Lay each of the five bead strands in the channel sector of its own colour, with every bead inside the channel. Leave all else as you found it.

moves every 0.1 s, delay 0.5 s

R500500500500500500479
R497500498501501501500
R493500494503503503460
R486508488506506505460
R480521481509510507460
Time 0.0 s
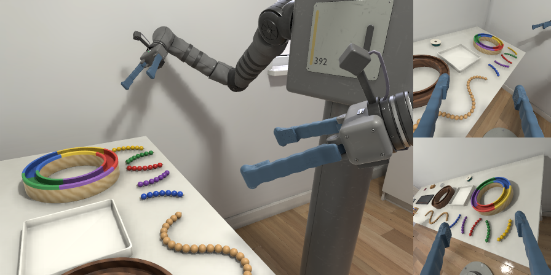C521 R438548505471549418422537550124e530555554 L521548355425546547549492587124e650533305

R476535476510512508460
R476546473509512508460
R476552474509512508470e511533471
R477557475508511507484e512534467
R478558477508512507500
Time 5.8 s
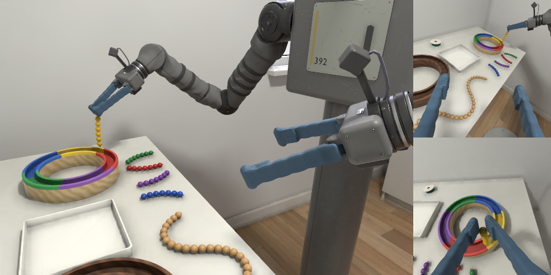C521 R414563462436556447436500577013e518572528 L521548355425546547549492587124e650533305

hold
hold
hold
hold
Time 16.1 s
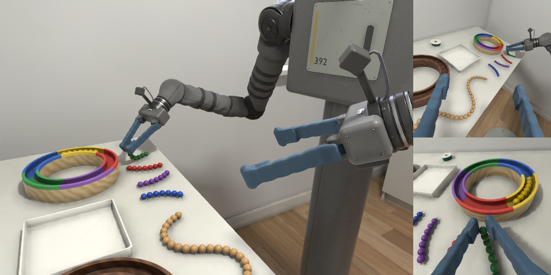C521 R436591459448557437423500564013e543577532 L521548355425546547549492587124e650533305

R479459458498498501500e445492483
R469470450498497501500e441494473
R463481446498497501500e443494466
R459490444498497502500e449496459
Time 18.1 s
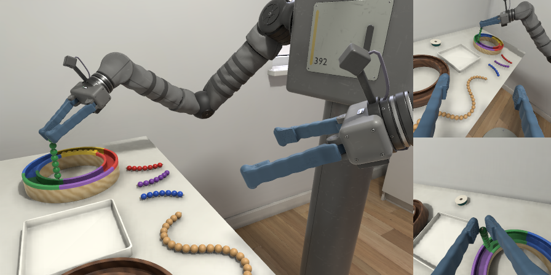C521 R406563410451551430418500557013e495568503 L521548355425546547549492587124e650533305

hold
hold
hold
hold
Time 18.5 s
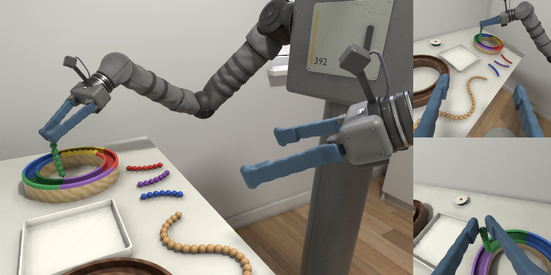C521 R406563410451551430418500557013e495568503 L521548355425546547549492587124e650533305

hold
hold
hold
hold
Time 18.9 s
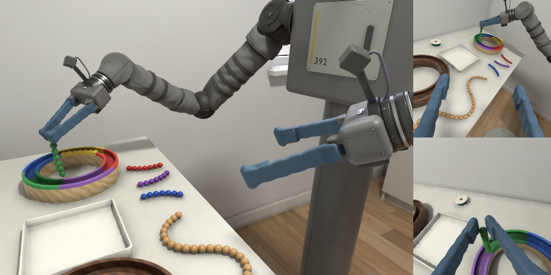C521 R406563410451551430418500557013e495568503 L521548355425546547549492587124e650533305

hold
R498510500500501500500
R495519499500502500500
R487525499500504500500
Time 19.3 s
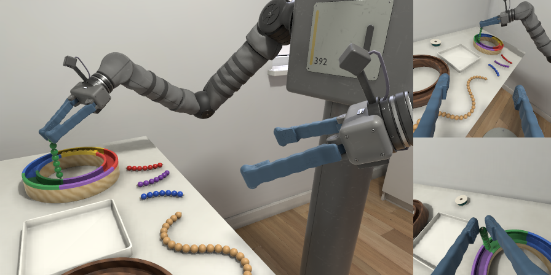C521 R406563410451551430418500557013e495568503 L521548355425546547549492587124e650533305

R479524500500505500500
R472521502500506500500
R468518504500505500500
R468518507500505501500
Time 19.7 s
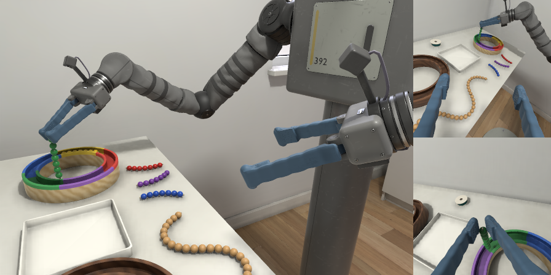C521 R405563410451551430418500557013e495568503 L521548355425546547549492587124e650533305

R470519510500504501500
R474523512500504501500
R477525513500504500500e501502491
R480529513500504500500
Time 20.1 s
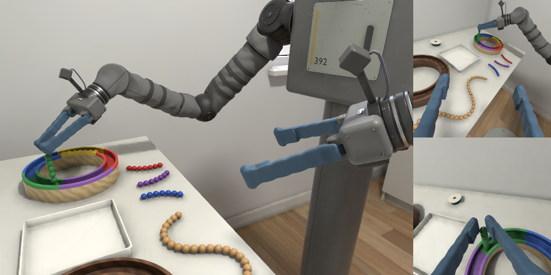C521 R400571410448551432421500561013e496569500 L521548355425546547549492587124e650533305

R483530513500504500500
R487528512
R490522510501503500500
R494514506
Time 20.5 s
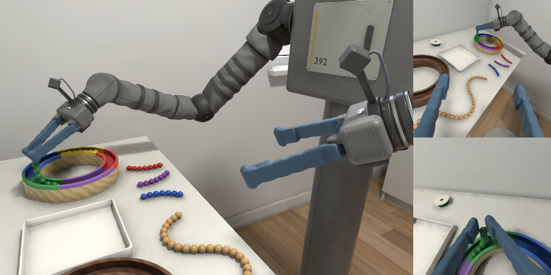C521 R389578413444551434424500565013e495569496 L521548355425546547549492587124e650533305

hold
hold
hold
hold
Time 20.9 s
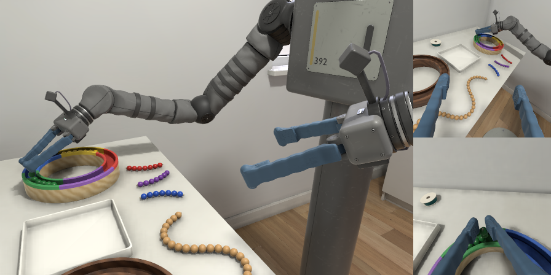C521 R384586416442551436426500567013e495570494 L521548355425546547549492587124e650533305

R501500500500500500521
hold
hold
hold
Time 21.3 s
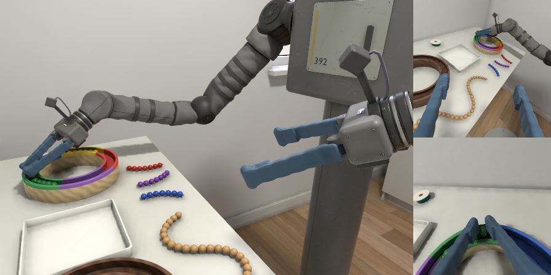C521 R383589418441551438427500568013e496570494 L521548355425546547549492587124e650533305

hold
hold
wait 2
R508494504
R517488509501499499500
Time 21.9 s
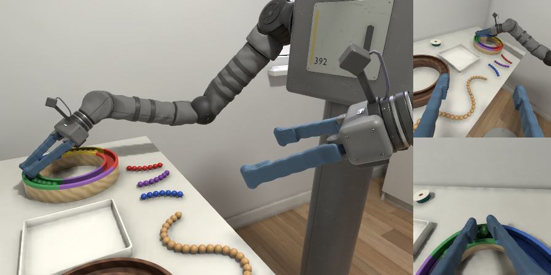C521 R383589418441551438427500568029e496570494 L521548355425546547549492587124e650533305

R532483517501498499500
R545482523502498498500e524509539
R556485527502498498500e532511544
R562489529502498498500e538511546
R565493530e542509547
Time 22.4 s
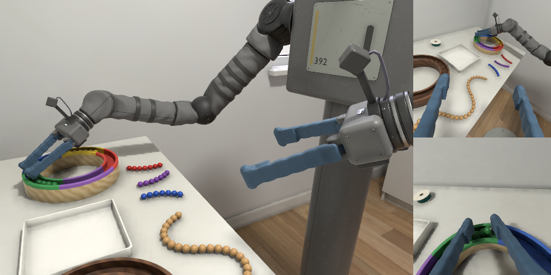C521 R384589418441551438427500568034e496570494 L521548355425546547549492587124e650533305

R566497531501499498500e546507546
R566500531501499498500e549506543
R566504531502499498500e553504540
R566507530502499498500e557503536
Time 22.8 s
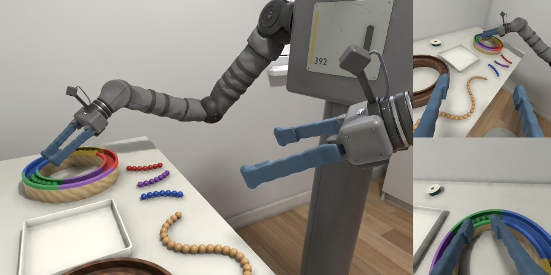C521 R398583426443554438426500567034e502573505 L521548355425546547549492587124e650533305

R566510530502500498500
R565514529
R564517529501501498500
R562520528501501498500
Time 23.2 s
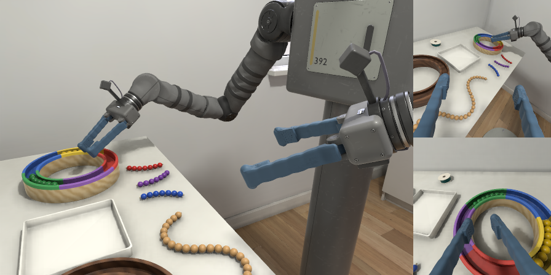C521 R419582436444555438426500567034e517576520 L521548355425546547549492587124e650533305

R557522526502501498500
R547521521
R535518515
R521512509501501499500
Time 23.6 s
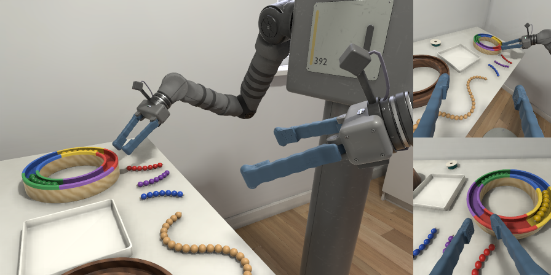C521 R440586446445557439426500567034e536577531 L521548355425546547549492587124e650533305

hold
hold
hold
hold
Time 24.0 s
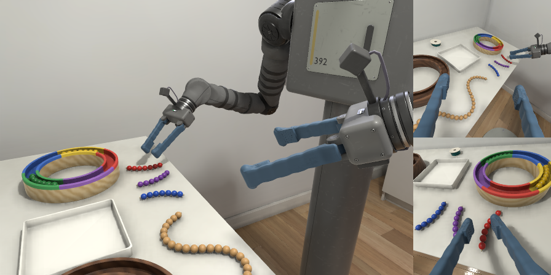C521 R457592454445559441426500568034e558575537 L521548355425546547549492587124e650533305

R500507500
R500513499
R500518499
R500518499
R500516500
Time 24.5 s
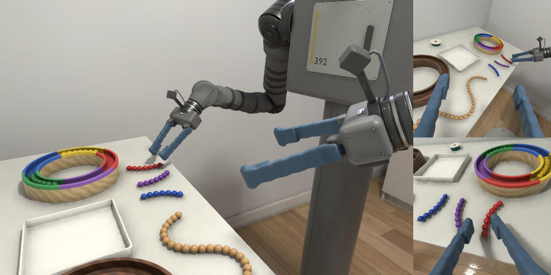C521 R461594456445560442427500568034e565573538 L521548355425546547549492587124e650533305

R500512500
hold
hold
hold
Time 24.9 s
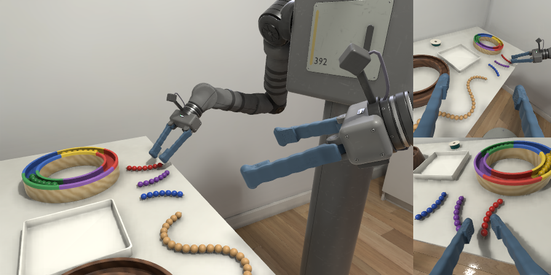C521 R461598455445560442427500568034e566574537 L521548355425546547549492587124e650533305

R500500500500500500477
hold
hold
hold
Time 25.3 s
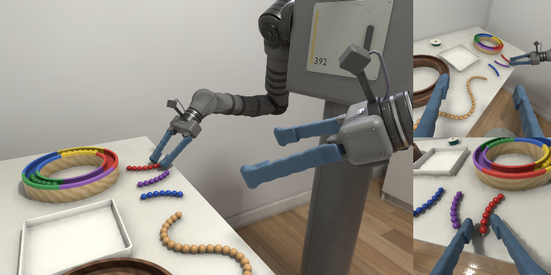C521 R461602455445560442427500568034e567574536 L521548355425546547549492587124e650533305

hold
hold
R500500500500500500496
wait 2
R498491498500499500500
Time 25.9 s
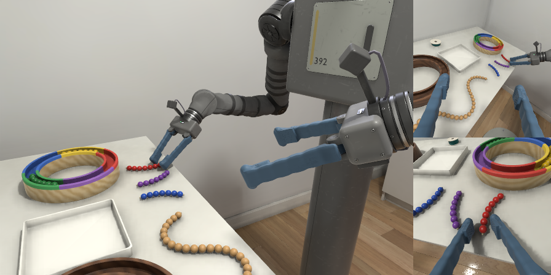C521 R461602455445560442427500568025e567574536 L521548355425546547549492587124e650533305

R495482496
R491471493499498500500
R489466491499498500500
R488464489499497501500
R487463488499497501500e465500502
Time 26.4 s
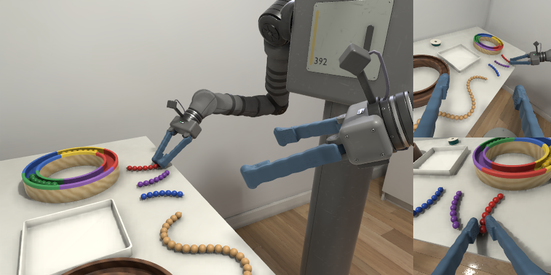C521 R461602455445560442427500568013e567574536 L521548355425546547549492587124e650533305

R485464487499497501500
R483464486
R481466485499498501500
R479467484499498501500
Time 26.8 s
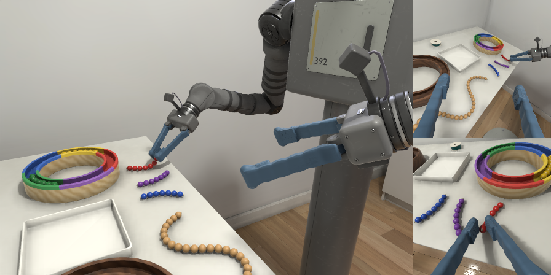C521 R459595454446560441426500567013e561574538 L521548355425546547549492587124e650533305

R473465481499497501500
R467463477498497501500
R461464475498497501500
R458469474498498502500
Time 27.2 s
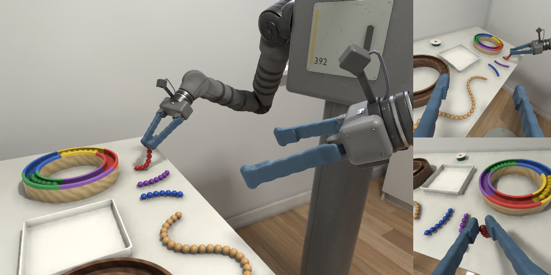C521 R454583449447559438424500565013e550574538 L521548355425546547549492587124e650533305

R460477476e452493479
R464485479498499502500e463496478
R471492484e475499481
R478497489
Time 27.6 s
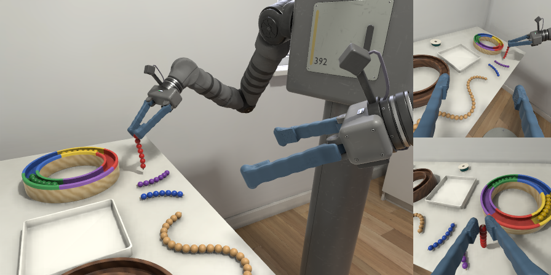C521 R446572443449558436422500563013e533572537 L521548355425546547549492587124e650533305

R487499494
hold
R498500499
hold
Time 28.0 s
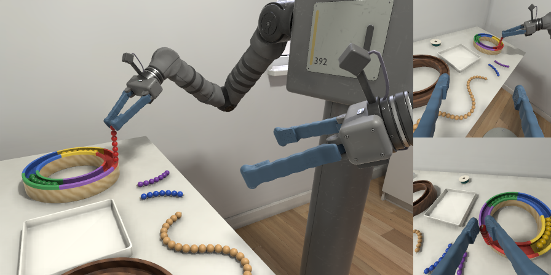C521 R433564435449556434421500561013e516569531 L521548355425546547549492587124e650533305

hold
hold
hold
hold
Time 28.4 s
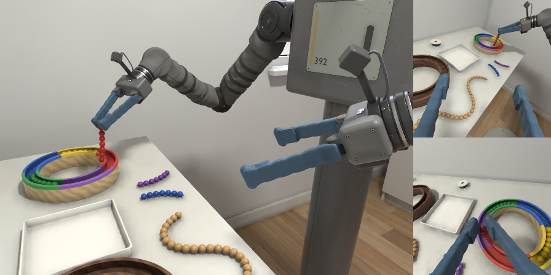C521 R428563433449555434421500561013e512569527 L521548355425546547549492587124e650533305

hold
hold
hold
hold
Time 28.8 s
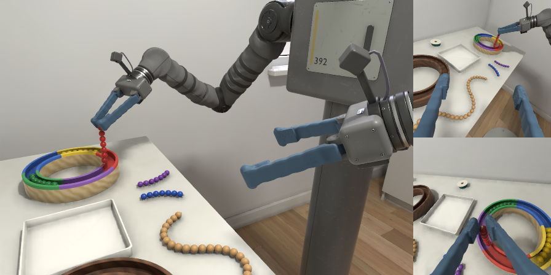C521 R428563432449555434421500561013e512569527 L521548355425546547549492587124e650533305

hold
R500501500
R500509502500502500500
R500519505500503500500
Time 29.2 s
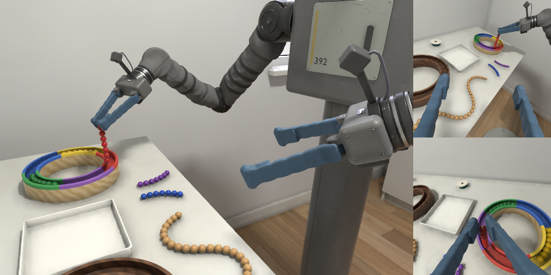C521 R428563432449555434421500561013e512569527 L521548355425546547549492587124e650533305

R500524513500505500500
R500524522501506499500
R498520529501506499500
R496518532501506499500
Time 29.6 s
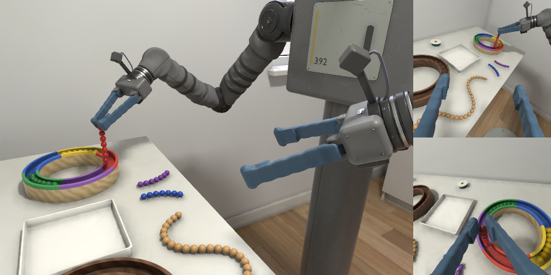C521 R428563432449555434421500561013e512569527 L521548355425546547549492587124e650533305

R493518532501506499500
R491520530501505500500
R489523527501505500500
R488526524501505500500e515507499
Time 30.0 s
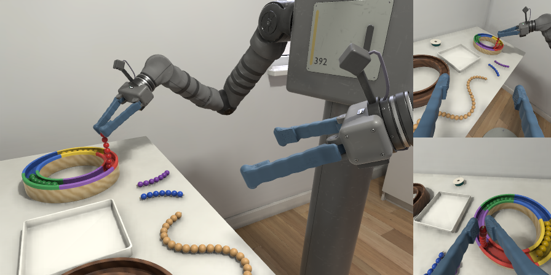C521 R428569436446555436423500564013e517572528 L521548355425546547549492587124e650533305

R488529520501505499500e513508495
R487530517
R489527514501504499500
R491522510
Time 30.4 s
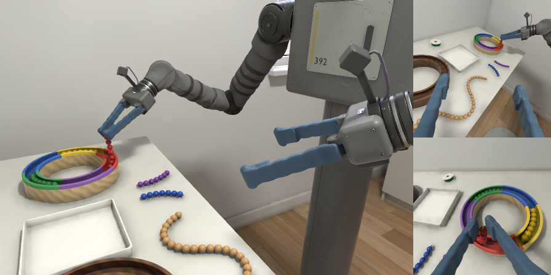C521 R426575446443556440428500569013e524572531 L521548355425546547549492587124e650533305

R495514506
R497508503
hold
hold
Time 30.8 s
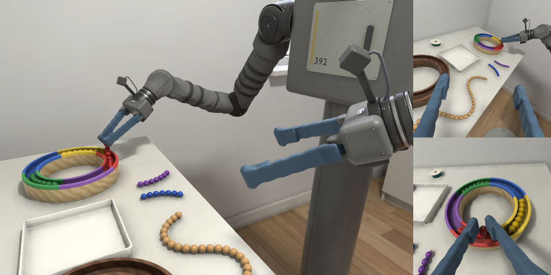C521 R422584453440557443431500572013e528574531 L521548355425546547549492587124e650533305

hold
R500500500500500500521
hold
hold
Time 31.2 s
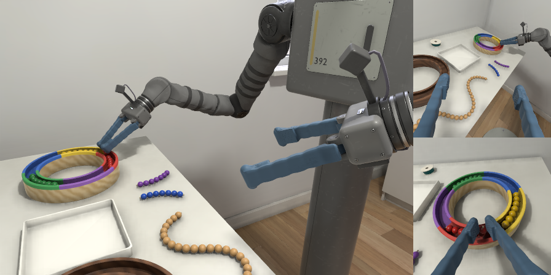C521 R419590455439557445433500574013e529576530 L521548355425546547549492587124e650533305

hold
hold
hold
hold
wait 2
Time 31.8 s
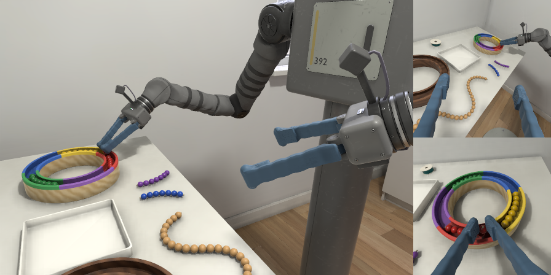C521 R419590455439557445433500574016e529576530 L521548355425546547549492587124e650533305

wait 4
R505494495499497500500
R512487489499494500500
R522482479499490501500
R532481469500488501500
R540487461500487501500e502500502
R544494456499488500500
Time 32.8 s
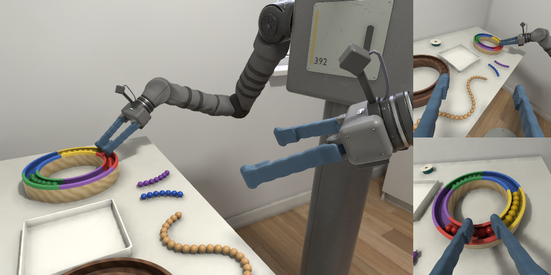C521 R419590455439557445433500574034e529576530 L521548355425546547549492587124e650533305

R546504454499489500500
R545512455499491500500
R542520459499492500500
R538525464499494500500
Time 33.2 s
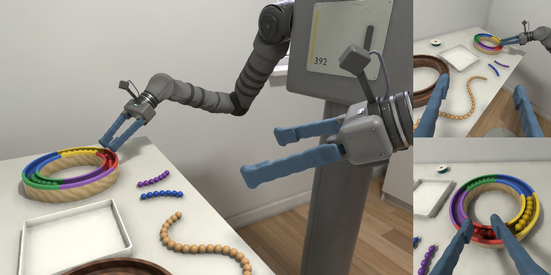C521 R427585448445556439426500567034e529574532 L521548355425546547549492587124e650533305

R531525473499495500500
R522521481
R513514489
hold
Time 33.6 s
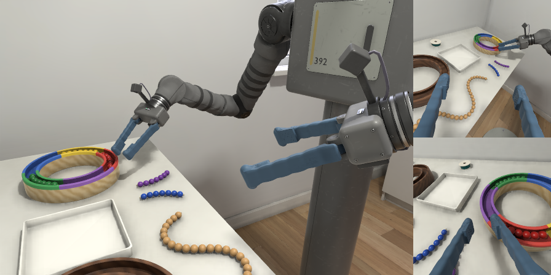C521 R441586434452556433418500558034e532576530 L521548355425546547549492587124e650533305

hold
hold
hold
R500507501
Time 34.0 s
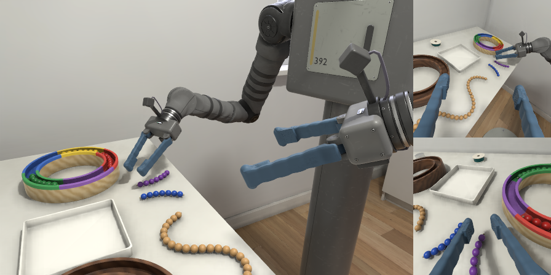C521 R451593426455555430416500554034e538580527 L521548355425546547549492587124e650533305

R499513501
R500518501
R500518500e509504495
R500515500
R500511500
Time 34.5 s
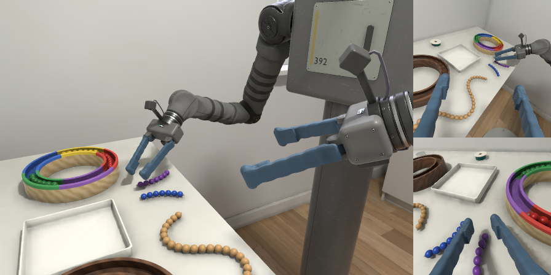C521 R452595425456555429415500553034e540580526 L521548355425546547549492587124e650533305

hold
R500503500
hold
R500501500500500500477
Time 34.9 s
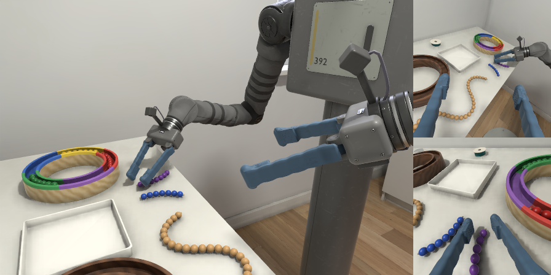C521 R452600425456555429415500553034e541581525 L521548355425546547549492587124e650533305

hold
R500500500
hold
hold
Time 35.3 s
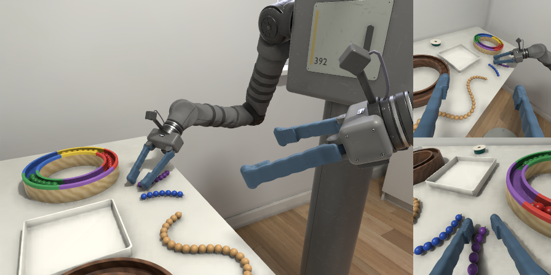C521 R452602425456555429415500553034e543581524 L521548355425546547549492587124e650533305

R500500500500500500496
hold
hold
hold
hold
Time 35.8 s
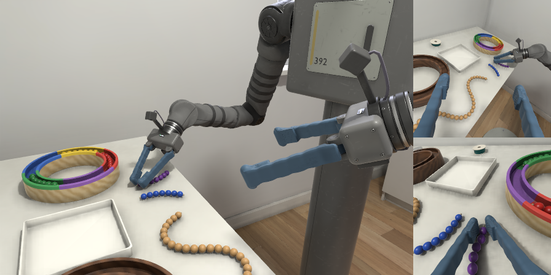C521 R452602425456555429415500553014e543581524 L521548355425546547549492587124e650533305

R499490500
R498480501
R496468502
R494463502
R493460503
R492460503
